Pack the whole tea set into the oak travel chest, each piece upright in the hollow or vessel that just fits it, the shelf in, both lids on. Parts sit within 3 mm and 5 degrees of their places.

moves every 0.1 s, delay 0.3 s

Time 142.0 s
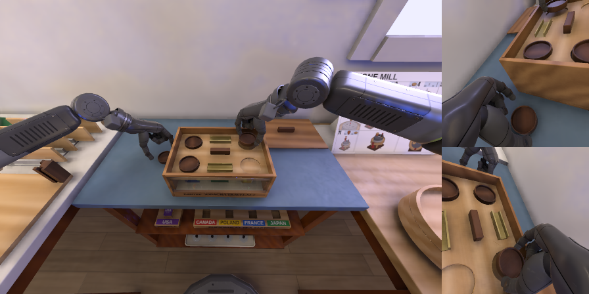C546 R525580338501600501431500572033t515514624i515579625m507545563r489543556l478541551e610540282 L451597341518597481428500430046t515495625i515412625m507456574r490459566l479460559e381554269 E500532

hold
R500500498
R500501498501499500500
R500502498
R501503499
R501503499
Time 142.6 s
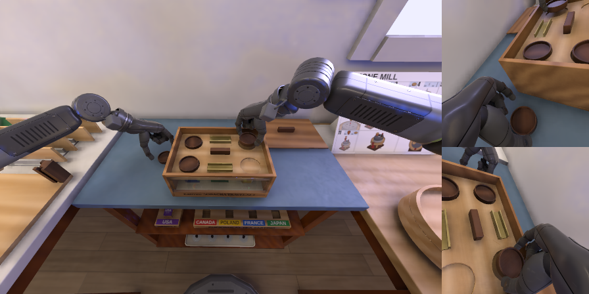C546 R525580338501600501431500572033t515514624i515579625m507545563r489543556l478541551e610541282 L451598341518597481428500430046t515495625i515412625m507456574r490459566l479460559e381554270 E500532

R501503499
R500503499
R500503499
hold
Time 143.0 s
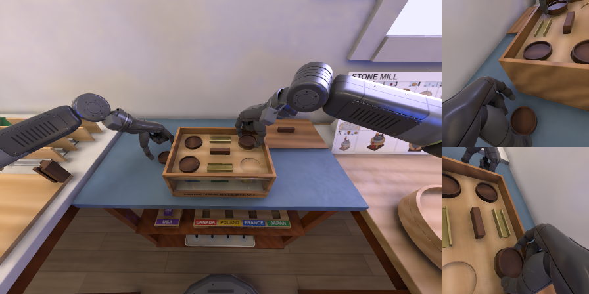C546 R525582338501600501430500572033t515514624i515579625m507545563r489543556l478541551e611542282 L451598341518597481428500430046t515495625i515412625m507456574r490459566l479460559e381554270 E500532

hold
hold
R501499500t501507499i501492499 L501507499
R501500500t500501500i500499500 L501515500t500498500i500503500e501503501
Rt500499500i500501500 L501518499t500493500i500509500
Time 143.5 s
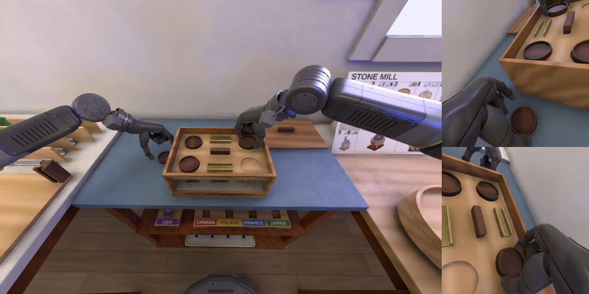C546 R525583338501600501430500572033t515514624i515579625m507545563r489543556l478541551e611542282 L451598341518597481428500430046t515495625i515412625m507456574r490459566l479460559e381554270 E500532

Rt500499500i500502500 L500514499t500489500i500512500
Rt500498500i500502500 L500508499t500490500i500505500
Rt500497500i500503500 Lt500502500i500505500
Rt500496500i500503500 Lt500498500i500505500
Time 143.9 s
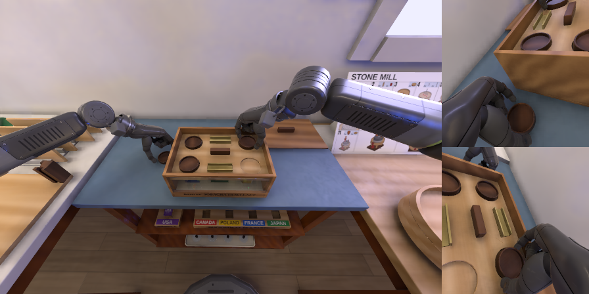C546 R525583338501600502430499572036t515513624i515581625m507545563r489543556l478541551e611542282 L452603341518597481428500430039t515491625i515418625m507456574r490459566l479460559e381555270 E500532

Rm500499504r500499502l501498502 Lt501492499i501511499m500500497r500500497l500500498
Rt500499500m500498507r500498506l501498505 Lt501485498i501513498
Rm500499505 Lm500500497r500500497l501500497
Rm500500503r500499504l500500503 Lt500484498i501515498m500500497r500500497
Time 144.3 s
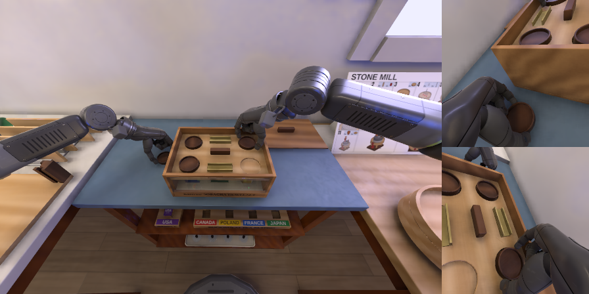C546 R525583338501600501430500572041t515509624i515584625m507545564r489543556l478541551e611542282 L451605341518597481428500430035t515489625i515422625m507456573r490459565l479460559e381556270 E500532

R500493499m500500502 L501493499m500500497r500500497l501500498
R500483499m500500503r500500502l500500502 L501483499m500500497r500500497l500500498
R503472501500502500500m500500503r500499503 L501468499
R509464505500505500500m500500503e498484498 L500454499m500500497r500500497l500500498
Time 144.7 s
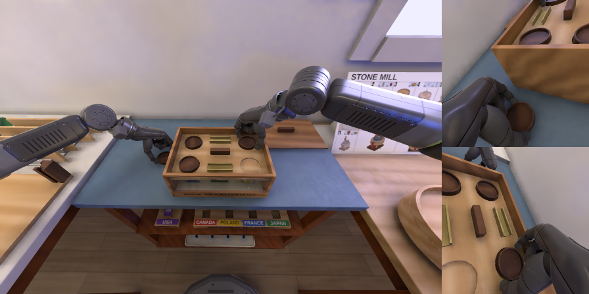C546 R525583338501600501430500572040t515509624i515585625m507544570r490541562l478539556e610542282 L451604341518597481428500430033t515487624i515423625m507456569r490459561l479460556e381556270 E500532

R519471513500509500500r500500502l501500502e501486496 L502446498
R531489523500514500500r500500501e506495494 L504443498m500500497r500499497l500499498e505478505
R540509530500517501500r500500501e509505494 L513448495e507478506
R542517531500518501500 L527456491e510479509
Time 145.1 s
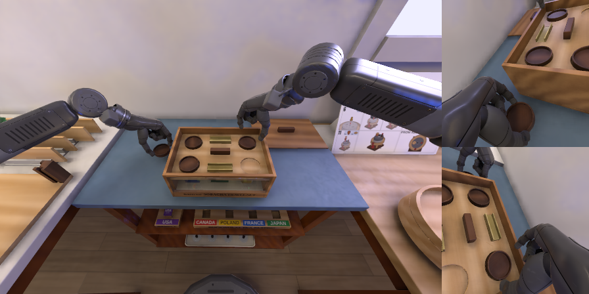C546 R527572339501600501433500575040t515509624i515585625m507544573r490540565l478539558e610538281 L451591341518597481428500430033t515487624i515423625m507456566r490460559l479460554e381552270 E500532

R542520531500518500500 L540468486m500499499r499499499l500499499
R541519530500518500500 L548482483
R541520531500518500500 L552492482
R541520531500518500500 L554497482e519488517
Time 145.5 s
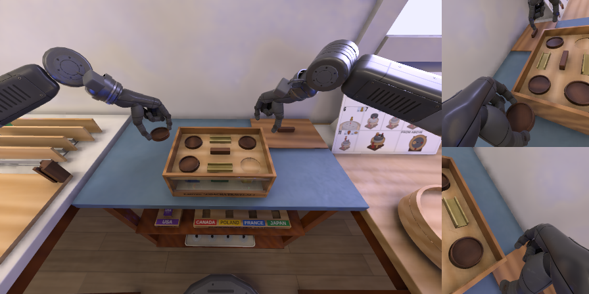C546 R544576352500600501455500589040t515509624i515585625m507544574r490540566l479539559e613539279 L460571338518597481428500430033t515487624i515423625m507456563r490458557l478459552e385542273 E500532

R541520531501519500500 L555496481
R540519529501518500500 L554497480
R536517526501516500500 L554497480
R530514523500514500500e493504507 L553497481500501499500
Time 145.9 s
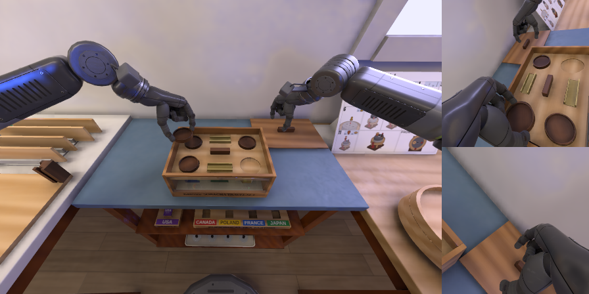C546 R560585365500600500478500598040t515509624i515585625m507544574r490540566l479539559e614543279 L481569331518597481428500430034t515487624i515423625m507455563r490458556l478458551e392538279 E500532

R522510517500511500500e493502506 L553496482e533486520
R514507512501507499500e494501505 L552496482e536484518
R508503506501504499500 L552499481e538486517
L550504481e539490516
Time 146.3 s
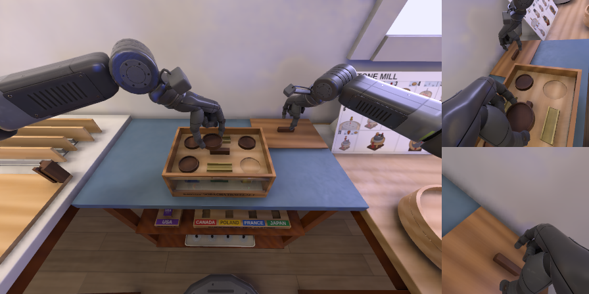C546 R572591374499600500497500600040t515509624i515585625m507544574r490540566l479539559e613545280 L500568324518596481428500431034t515487624i515423625m507455563r490458556l478458551e400534285 E500532

L540513485
R499499499 L523523491
L508525496
L501522498
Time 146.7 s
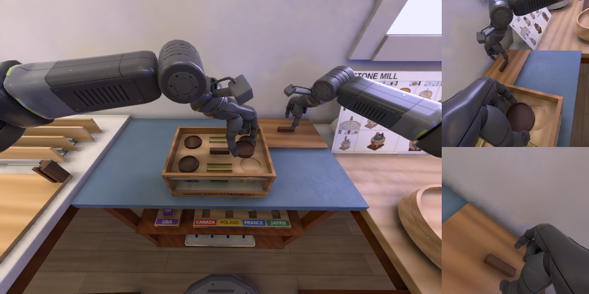C546 R575592376500600500502500600040t515509624i515585625m507544574r490540566l479539559e611545281 L521569317518597481427500431034t515487624i515423625m507455563r490458556l478458551e415528291 E500532

L499512499
hold
L499500499
hold
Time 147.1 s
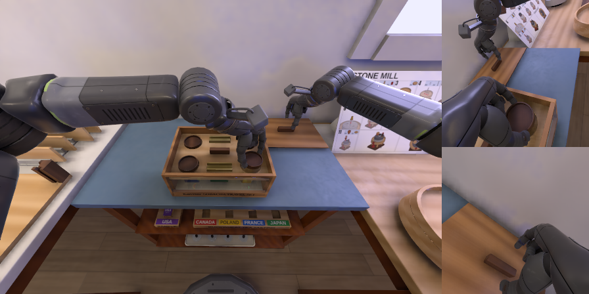C546 R575592376500600500502500600040t515509624i515585625m507544574r490540566l479539559e611545281 L525578315518596481427500431034t515487624i515423625m507455563r490458556l478458551e420531294 E500532

hold
hold
R499498499
R498498499 L498499499
L497499499
R498498499
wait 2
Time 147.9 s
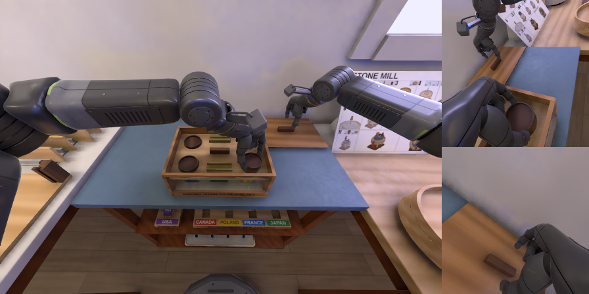C546 R575592376500600500502500600040t515509624i515585625m507544574r490540566l479539559e611545281 L524579316518596481428500431034t515487624i515423625m507455563r490458556l478458551e419532294 E500532

hold
Rt500499500i500501500m500500501
Rt500495501i502506501m499501512
Rt500488501i504511501m498509532
Rt500483499i506517499m499538546
Rt500485498i506511499m501559536
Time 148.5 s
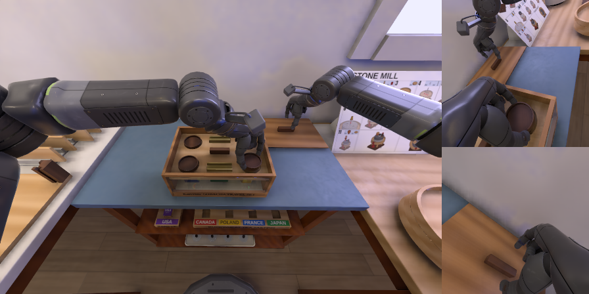C546 R575592376500600500502500600041t515509624i515585625m507544574r490540566l479539559e611545281 L524579316518596481428500431034t515487624i515423625m507455563r490458556l478458551e419532294 E500532

Ri504509498m502544518
Ri502504499m501525501
Rm500511499
hold
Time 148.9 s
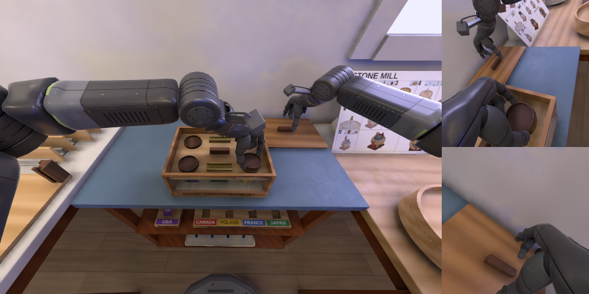C546 R575592376500600500502500600084t515492624i521602625m505578623r490540566l479539559e611545281 L524579316518596481428500431034t515487624i515423625m507455563r490458556l478458551e419532294 E500532

R499499499t500505501i500495501m500493500
R499500499t500510501i500489501m500488500 L499501499
R499501499t500515501i500488501m500488500 L499502499
Rt500513500i500489500m500488500 L499504499
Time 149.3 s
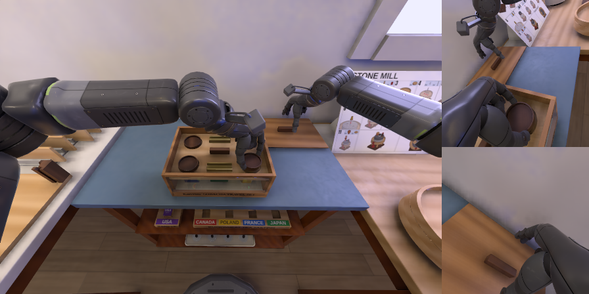C546 R575592376500600500502500600096t515488623i523606624m506606625r490540566l479539559e611545281 L524579316518596481428500431034t515487624i515423625m507455563r490458556l478458551e419532294 E500532

Rt500512500i500489500m500488500 L499504499
Rt500512500i500489500m500488500 L499505499
Rt500513500i500489500m500488500 L499504499
Rt500511500i500489500m500488500
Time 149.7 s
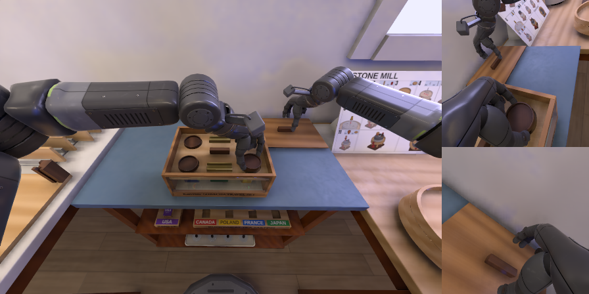C546 R575593376500600500502500600073t515503624i523592626m506591625r490540566l479539559e611546281 L524580316518596481428500431034t515487624i515423625m507455563r490458556l478458551e419533294 E500532

Rt500510500i500488500m500489500
Rt500508500i500494500m500495500
Rt500503500i500494500m500497500
Rt500503500
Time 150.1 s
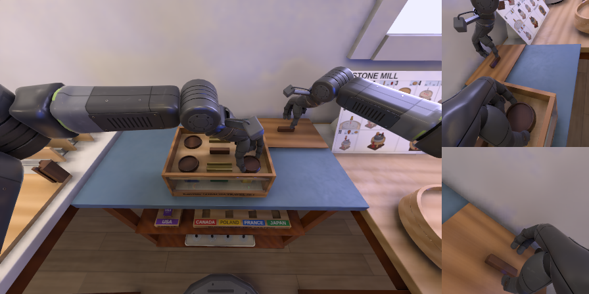C546 R575593376500600500502500600040t515519624i523576626m506573625r490540566l479539559e611546281 L524582316518596481428500431034t515487624i515423625m507455563r490458556l478458551e419534295 E500532

R499500499t500503499i500496499m500497499 Lt500489499i502512498r500499500
R498505498t500501500m500499500 Lt500496500i501504500
R498511498i501500500 L499500498t500501500i500499500r500501500
R498514498 Lt500501500r500501500
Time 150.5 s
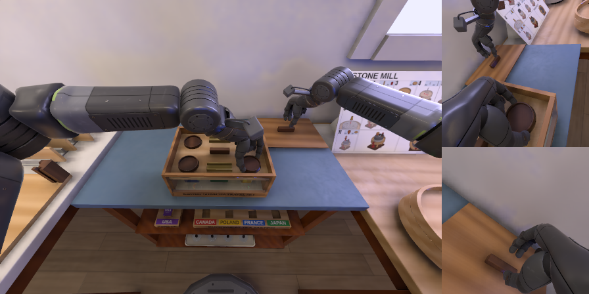C546 R575593376500600500502500600029t515524624i523569626m506569625r490540566l479539559e611546281 L524582316518596481428500431034t515487624i515423625m507455563r490458556l478458551e419534295 E500532

R498514499t500502500i500499500m500498500 Lt500502500i499498500
R499513499t500505500i500495500m500495500 Lt500502500i500498500
R499511499t500505500 Lt500504500i500494500m500500502r500500501l500501501
R499506499t500505500i500496500m500495500 Lt500504500i500495500m500501505r500502503l501502503
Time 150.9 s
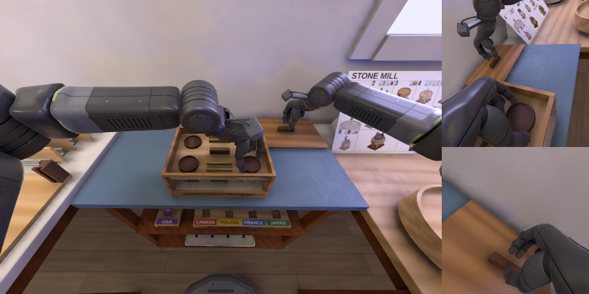C546 R574597376500600500502500600027t515525624i524567625m506568625r490540566l479539559e612548281 L524582315518596481428500431036t514489624i515421626m507455563r490458556l478458551e419534295 E500532

Rt500504500i500495500m500495500 Lt500504500i500497500m500500506r500501506l501502505
Rt500504500i500495500m500495500 Lm500500506l500500504
Rt500499500i500495500m500495500 Lt501500500m500500506r500500503l500500502
Rt500504499i499498499m500498499 Lt500498500r500500502l500500502
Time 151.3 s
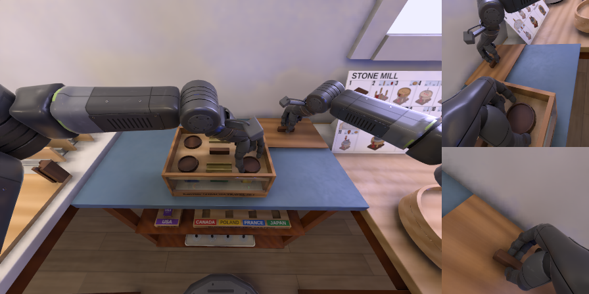C546 R574602376500600500501500600016t515531624i524562625m506562625r490540566l479539559e612550281 L524582315518596481428500431042t515493624i515415626m507456566r490460558l478460553e419534295 E500532

R499499498t501512496i499496498m500495497r500500498l500500498 Lt500497500r500500502
Rt502520493i498493497m500493496r500500497 Lt500497500m500501501r500500502
Rt502520493l501500497 Lt500495500i501505500r500500502l501500502
R499492499t502518494i498491497m499491496r500500497 L499494499t500489500i501511500m500500498r500500499l501500499
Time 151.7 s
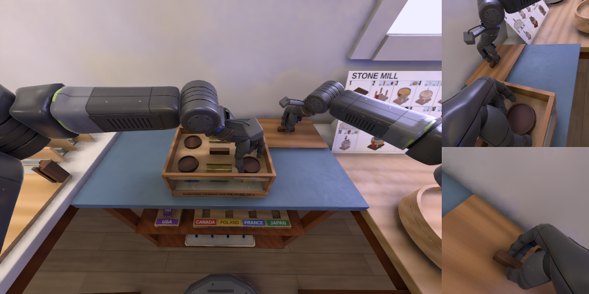C546 R574602376500600501502499600013t515531625i524559626m506559626r490540566l479539559e612550281 L524582315518596481428500431043t515494624i515415626m507456573r490460563l478460557e419534295 E500532

R499482499r500500497l501501498 L499484499t499500500i500499500m499500500r500500501l500500501e502491498
R499466500l500500498 L497470499t500503500l500500501e500484495
R499451499i499491497r500500497l500500498 L493459498t500505500m500500502r500500502
R498440498e494475501 L482457498
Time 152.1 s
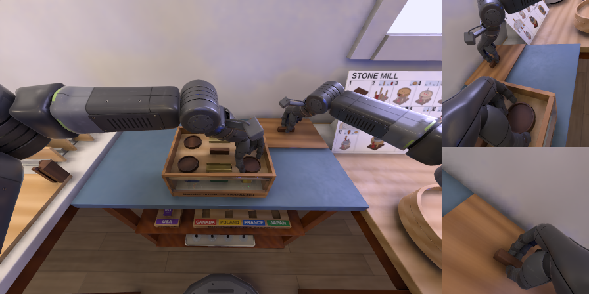C546 R574601375500600500502500600011t515533624i523559625m506559625r490540562l479539556e612549281 L524581315518596481428500431033t515487624i515421626m507456573r490460564l479461558e419532294 E500532

R498436498m500492496r500501497l500501498e492474502 L467462500
R493439495e491475502 L455469501
R482448488e491478502 L449475500
R469461479t501518494r500501498l500501498e494481499 L448477500
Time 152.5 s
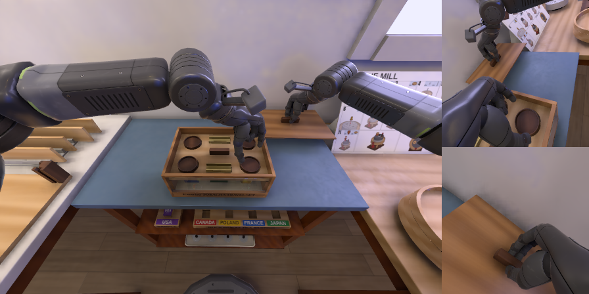C546 R574583376500600501502499600011t515533624i524559625m506559625r490540559l479540554e610540281 L520567315518597481428500431040t515491625i515415626m506456574r490460566l479461559e413527290 E500532

R458476470e496485498 L449479499
R452489465501500500500e497490499 L449480500
R449494464r500502499e494492502 L448480500
R449496464e489492506 L448481500
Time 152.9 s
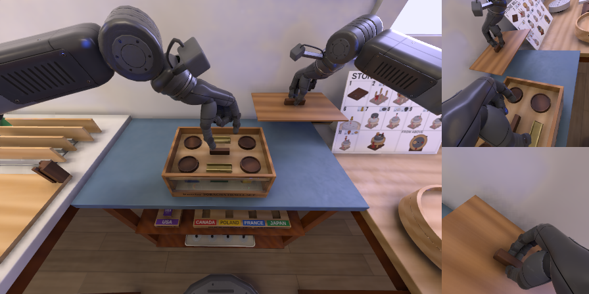C546 R568566372500600501502499600011t515533624i524559625m506559625r490541557l478541552e609534281 L503558316519596481428501431041t515492625i515415626m506456575r490460566l479461559e402527284 E500532

R449495465e486489507 L450480500
R450496464500500500500e483489509 L455482500
R450496464e479487509 L463484500
R450496464e475487511 L472488499
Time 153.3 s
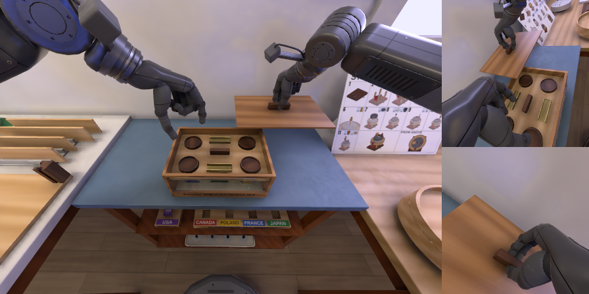C546 R549564359500600502502498600011t515533624i524559625m506559625r490543556l478541551e607531281 L483551317519596481428501431041t515492625i515415626m506456575r490460566l479461559e390530274 E500532

R451497465500500500500e473487511 L481492499
R450497465501500500500e470489512 L489495499
R450499464e465488512
R455502467e466489510
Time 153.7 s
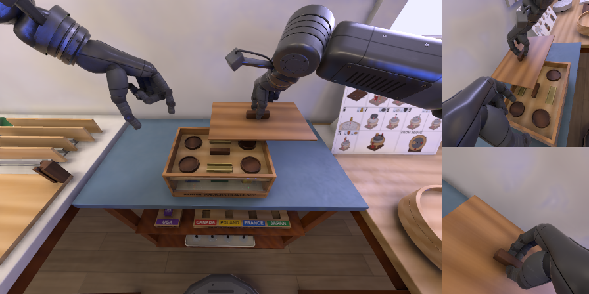C546 R529563345500600502502498600011t515533624i524559625m506559625r490543556l478541551e600526285 L467545317519596481428501431041t515492625i515415626m506456575r490460566l479461559e384532268 E500532

R463507472
R475512480
R487514490
R497511497
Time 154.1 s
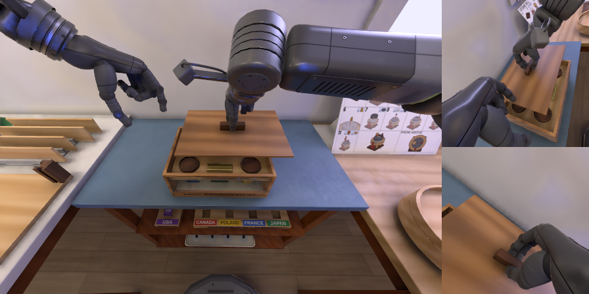C546 R508564330501600504502496600011t515533624i524559625m506559625r490543556l478541551e584520290 L464544317519596481428500431041t515492625i515415626m506456575r490460566l479461559e383532266 E500532

hold
hold
hold
hold
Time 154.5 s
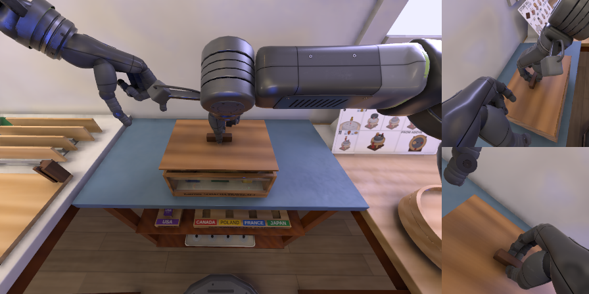C546 R502569327501600503502497600011t515533624i524559625m506559625r490543556l478541551e581521292 L464543317518596481428500431041t515492625i515415626m506456575r490460566l479461559e383532266 E500532

hold
hold
R502498499501500500500
R503498499 L503498498
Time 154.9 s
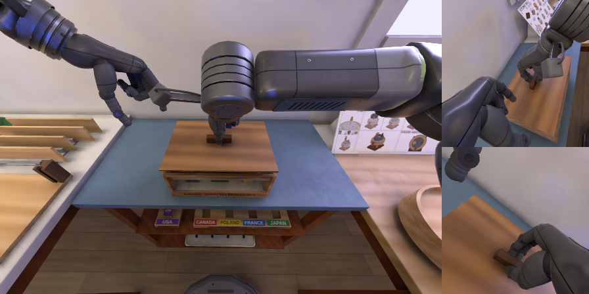C546 R502570327500600503502497600011t515533624i524559625m506559625r490543556l478541551e581522292 L464543317518596481428500431041t515492625i515415626m506456575r490460566l479461559e383532266 E500532

hold
R502497499
L501499499
hold
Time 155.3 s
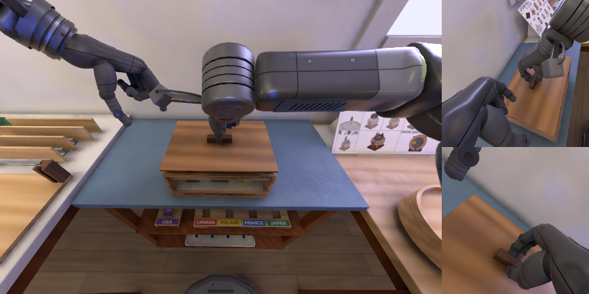C546 R503570327501600504502496600011t515533624i524559625m506559625r490543556l478541551e581522292 L464543317518596481428500431041t515492625i515415626m506456575r490460566l479461559e383532267 E500532

hold
R501499499499499501500
R501500499498498502500
R501501499
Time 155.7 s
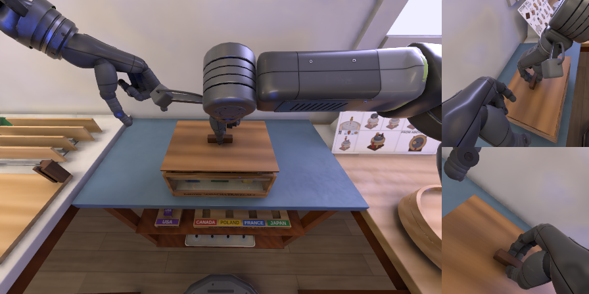C546 R503570327501600504502496600011t515533624i524559625m506559625r490543556l478541551e582522291 L465543317518596481427500431041t515492625i515415626m506456575r490460566l479461559e383531267 E500532

R501502499
R501503499
R501503499
R501503499
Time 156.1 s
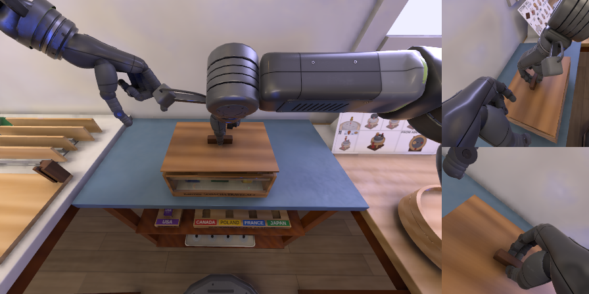C546 R503570327499600502500498600011t515533624i524559625m506559625r490543556l478541551e583523292 L465543317518596481428500431041t515492625i515415626m506456575r490460566l479461559e383532267 E500532

R501503499
hold
hold
hold
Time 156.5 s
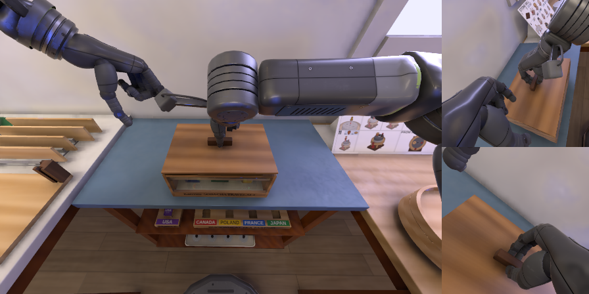C546 R503573327499600502500498600011t515533624i524559625m506559625r490543556l478541551e583524292 L465543317518596481428500431041t515492625i515415626m506456575r490460566l479461559e383532267 E500532

hold
hold
R501499498t501510497i499495498m500495498
R501500498t500501500i500499500m500499500
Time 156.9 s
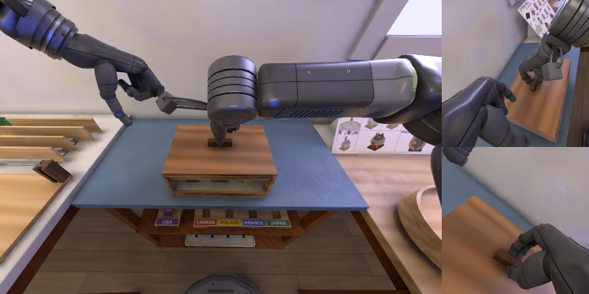C546 R503573327499600502500498600011t515533624i524559625m506559625r490543556l478541551e583524292 L465543317518596481428500431041t515492625i515415626m506456575r490460566l479461559e383532267 E500532

Rt500499500i500501500m500501500
Rt500499500i500502500m500502500
Rt500498500i500502500m500502500
Rt500498500i500502500m500502500
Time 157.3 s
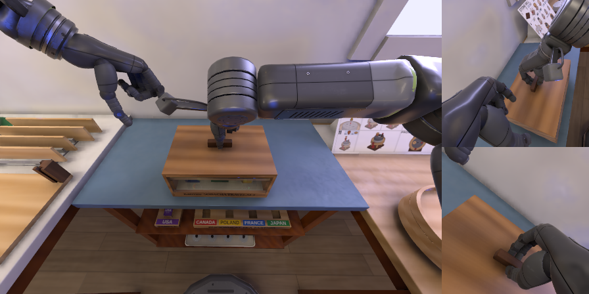C546 R503574327499600502500498600012t515532624i524560625m506560626r490543556l478541551e583525292 L465543317518596481428500431041t515492625i515415626m506456575r490460566l479461559e383531267 E500532

Ri500502500
R501493499i500502500m500502500r500499502l500499501
R502483498r500498506l501498505
R509473492t500496500i500505500m500505500r500498504l500499504e506485491
R521468483t500490500i500510500m500510500r500499507l501499506
R532468474t500485500i500514500m500515500r500499505
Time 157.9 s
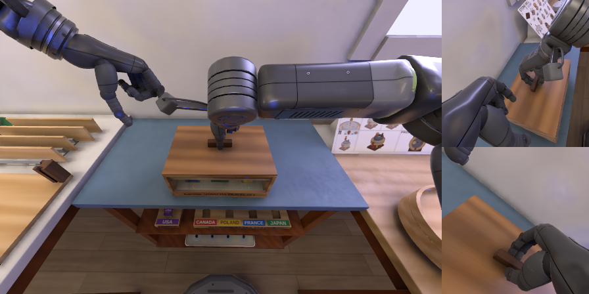C546 R503573327499600502500498600019t515529624i524564626m506563626r490543556l478541551e583524292 L465543317518596481428500431041t515492625i515415626m506456575r490460566l479461559e383532267 E500532

R539472469t500483500i500516500m500517500r500499504l501499504
R538478470t500484500i500516500m500516500l500500502
R533483473r500500501
R525487479
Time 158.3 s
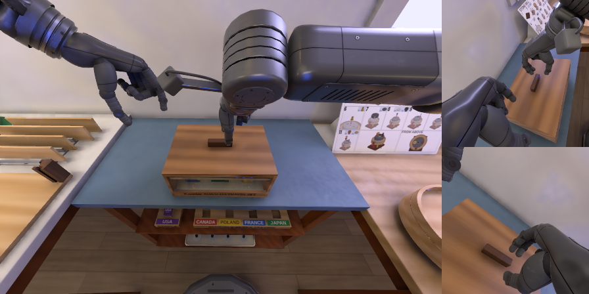C546 R511560320499600503500497600044t515518625i524576626m506577626r490540564l479539558e593518285 L465543317519596481428500431041t515492625i515415626m506456575r490460566l479461559e383531267 E500532

R517491486
R510494492
hold
R502499498
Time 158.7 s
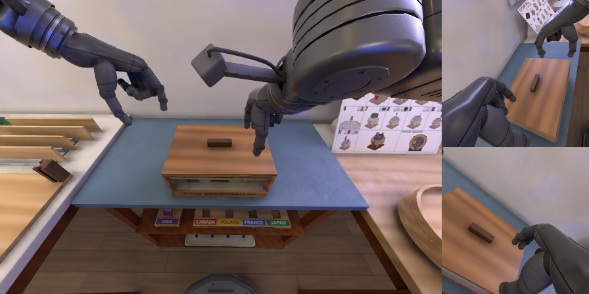C546 R523554310499600503500497600069t515505625i524589626m506589626r490540566l479539560e603517278 L465543317518596481428500431041t515492625i515415626m506456575r490460566l479461559e383531267 E500532

hold
hold
hold
hold
